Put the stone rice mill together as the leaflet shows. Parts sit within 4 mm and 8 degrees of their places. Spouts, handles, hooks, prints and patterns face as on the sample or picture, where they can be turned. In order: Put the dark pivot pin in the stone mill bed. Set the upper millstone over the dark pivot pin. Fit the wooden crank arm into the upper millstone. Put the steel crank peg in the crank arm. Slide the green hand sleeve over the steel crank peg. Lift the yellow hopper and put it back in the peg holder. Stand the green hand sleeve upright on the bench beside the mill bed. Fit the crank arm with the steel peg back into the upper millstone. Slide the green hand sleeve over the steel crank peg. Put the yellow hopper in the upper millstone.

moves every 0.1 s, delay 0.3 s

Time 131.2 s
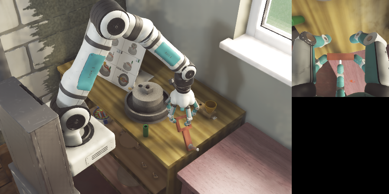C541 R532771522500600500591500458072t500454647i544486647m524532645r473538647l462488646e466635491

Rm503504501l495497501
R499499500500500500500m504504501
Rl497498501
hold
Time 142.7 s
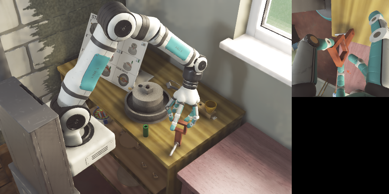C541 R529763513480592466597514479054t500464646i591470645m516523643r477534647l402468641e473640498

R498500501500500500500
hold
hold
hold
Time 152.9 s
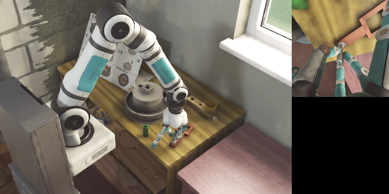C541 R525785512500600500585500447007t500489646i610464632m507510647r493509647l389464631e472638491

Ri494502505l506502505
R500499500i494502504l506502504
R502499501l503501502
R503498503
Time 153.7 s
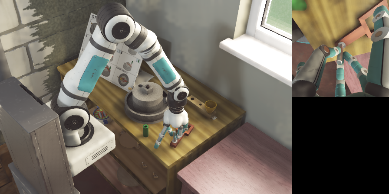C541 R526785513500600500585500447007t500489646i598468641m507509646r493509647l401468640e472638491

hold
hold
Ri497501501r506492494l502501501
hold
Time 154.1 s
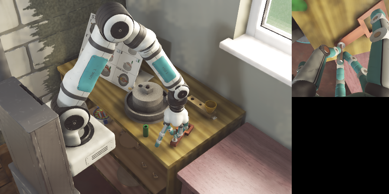C541 R526783513500600500585500447007t500489646i592470644m507509646r493509647l405469643e471638491

Rm494493495l503501501
R500500500499500501500
R501502500498500503500
R502503500498500503500
R502503500498500502500
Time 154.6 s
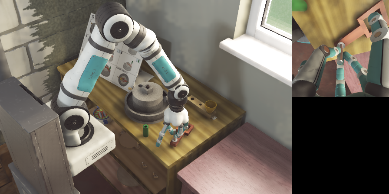C541 R526784513499600500585500447007t500489646i589471645m507509646r493509647l410471645e471638491

R500501499499500502500
R500498499
R500496499
R499495499
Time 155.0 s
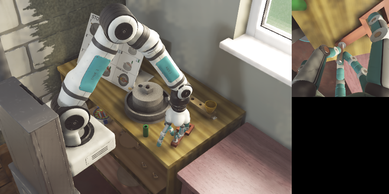C541 R526785513496600497585502447007t500489646i589471645m507509646r493509647l410471645e474640492

R499495499
R499496500
hold
hold
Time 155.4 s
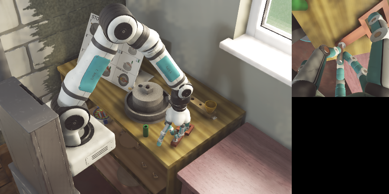C541 R527784513495600497585503447007t500489646i589471645m507509646r493509647l410471645e474639492

R500499499
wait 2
R500501499499500500500
R500502500499500501500
R500503500499500502500
R500503500
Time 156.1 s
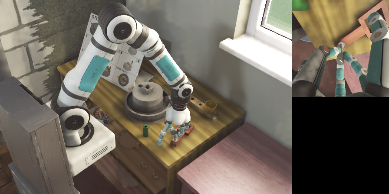C541 R527783513495600497585503447007t500489646i589471645m507509646r493509647l410471645e473639492

hold
R499500499
hold
hold
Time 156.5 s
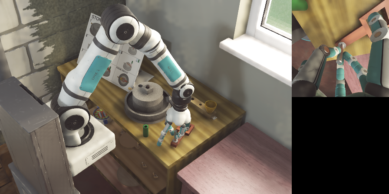C541 R527785513493600495585503447007t500489646i589471645m507509646r493509647l410471645e475641493

Rt500508495m496495497r504494496l501500500
Rt500503499m499498499r501498499l501500500
Rt500499500m500501500r500501500l499500500
Rm500501500l499500500
Rm500501500r500501500
Rt500499500m501501500r499501500
Rt500497499m502502499r498502499
Rt500492499i508497496m504505499r496505499l493498496
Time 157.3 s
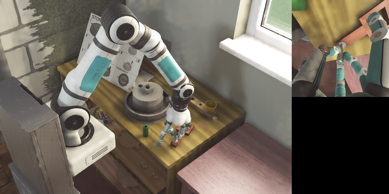C541 R527785513493600495585503447010t500487647i589471645m508511647r492511647l410471645e475640493

Rt500494500i513496492m503505500l487496492
Ri513496492l484495490
Ri513496491l485495489
Rl490496492
R500500500499500500500i507497495l494498495
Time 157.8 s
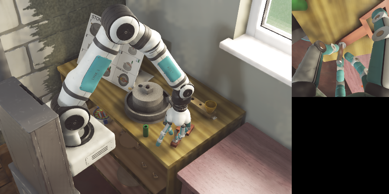C541 R527785513493600495585503447021t500480646i597469641m511515646r489515646l402468640e475641493

R500503500i506498496l496499497
R499507500498499499500i505498496
R499510500497498498500
R499511500497498497500
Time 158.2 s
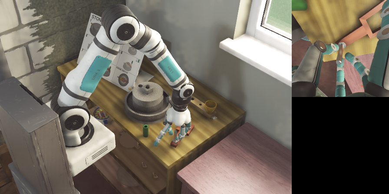C541 R527786513493600495585503447023t500480647i609465633m511516646r488516646l389464631e475641493

R499510500498498497500
R499508500498498498500
hold
hold
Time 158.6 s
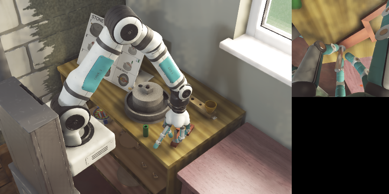C541 R527790514496599490586498449023t500480647i612463630m511516646r488516646l387464629e477643496

hold
hold
R500500499503500499500t500504500m499497500r502498500
R500500498505500499500t500505500m498496500r503497500
R499499498504501499500t500505500
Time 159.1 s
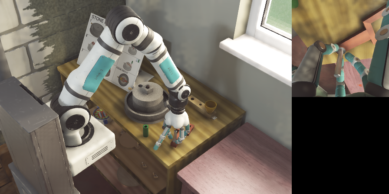C541 R527792514498599489587497450023t500480647i613463629m511516646r488516646l387464629e478644497

Rt500505500m497496500r503496500
Rt500505500m497496500r502496500
Rt500505500m497496500r502496500
Rm497496500r503496500
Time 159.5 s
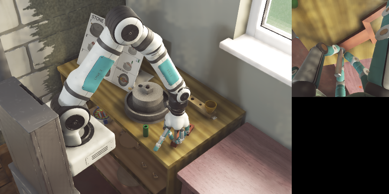C541 R527792514499600494586498449015t500485647i613463629m510513646r491513646l387464629e478643496

Rt500502499m499499499r501499500
R500500499t500513492i499500501m493490493r507491494l501500501
Rt500524483i496501503m487482485r513483486l504501504
Rt500531474i493502506m483476478r517477478l507502506
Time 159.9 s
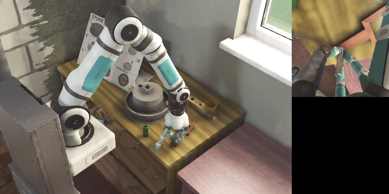C541 R527792514499600494586498449009t500488648i613463629m508510648r492510647l387464629e478643496

Rt500530476i494502505m483477479r516478479l507502506
Rt500529477i494502505l506502505
R499497499501500500500t500524482i494502505m487481484r513482484l506502505
R499495499503500499500t500521486i494502504m489483487r511484487l506502505
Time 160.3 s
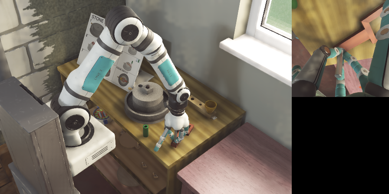C541 R527792514499600494586498449005t500491646i607465634m507509646r494509646l393465634e478643496

R499493499504500498500i494502504
R499492498504500498500
R500491499503500498500t500521485i495502503
R500491499t500523483i495502503m487482485r512483486
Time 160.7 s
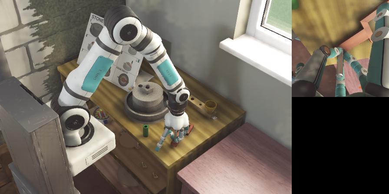C541 R527791514500600497586498449006t500490646i599467640m507509646r494509646l400467640e476642494

R499493499t500526481m486480484r513481484
Rt500528478i496501502m485478481r515479482
Rt500529476m484477479r515478480
hold
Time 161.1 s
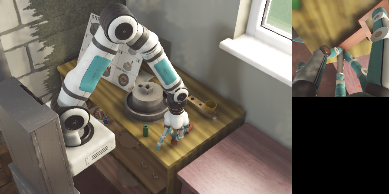C541 R527787513502600500586498449005t500490646i595469643m507509646r494509646l400468640e474639492

Rt500528477i498501501
R500498500501499500500
R500494499502497500500
R499488499503494499500i498501501
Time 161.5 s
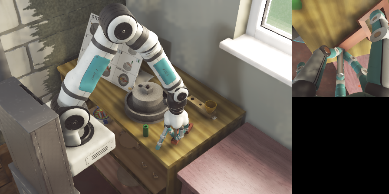C541 R527787513502600500586498449005t500491646i592470644m507509646r494509646l400468640e474639492

R499480499503491499500
R500474499503488499500
R500468499504484499500
R499464501504482500500
